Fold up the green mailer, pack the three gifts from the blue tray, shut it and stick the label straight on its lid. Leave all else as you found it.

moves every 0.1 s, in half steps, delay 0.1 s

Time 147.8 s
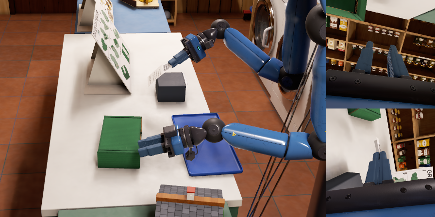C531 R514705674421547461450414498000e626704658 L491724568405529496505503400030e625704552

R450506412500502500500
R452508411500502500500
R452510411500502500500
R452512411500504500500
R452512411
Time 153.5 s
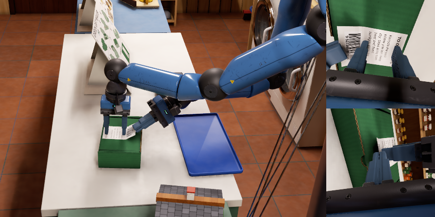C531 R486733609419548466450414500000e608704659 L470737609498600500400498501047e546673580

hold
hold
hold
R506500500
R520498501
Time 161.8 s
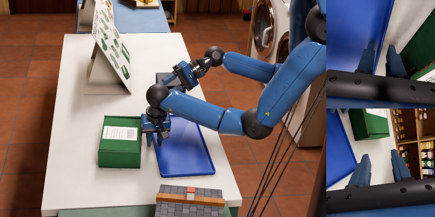C531 R507719648419547466450414500040e634704662 L503751614497596526401500487025e578698569

L506470498
L512444493
L526438485
L538442481
L545446478
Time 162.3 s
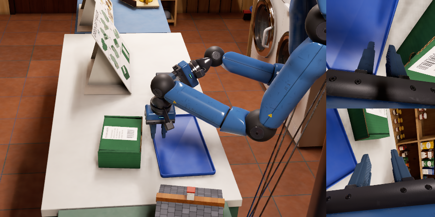C531 R507719649419547466450414500040e634704662 L507740612496596526401500486025e581699567

L546450475
L548452475
L545456478
L527472487
hold
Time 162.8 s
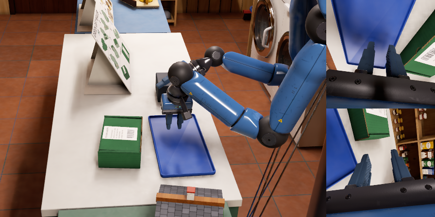C531 R507719648419547466450413500040e634704662 L519726606496596526401500486025e589702564

L500500500
L500500500
hold
hold
hold
hold
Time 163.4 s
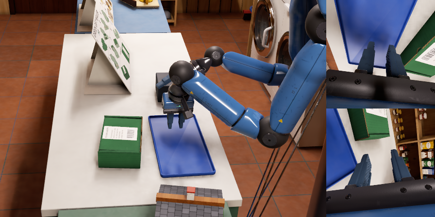C531 R507719649419547466450414500040e634704662 L519726606497596526401500487025e589702564

hold
hold
hold
hold
hold
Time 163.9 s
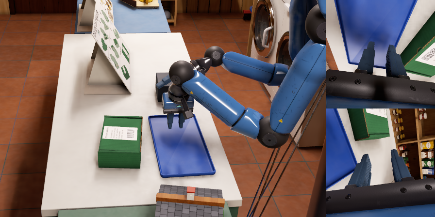C531 R507719649419547466450414500040e634704662 L519726606497596526401500487025e589702564

hold
hold
hold
hold
hold
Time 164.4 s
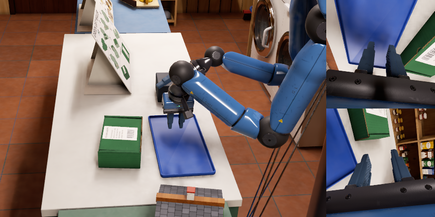C531 R507719648419547466450414500040e634704662 L519726606497596526401500487025e589702564

done
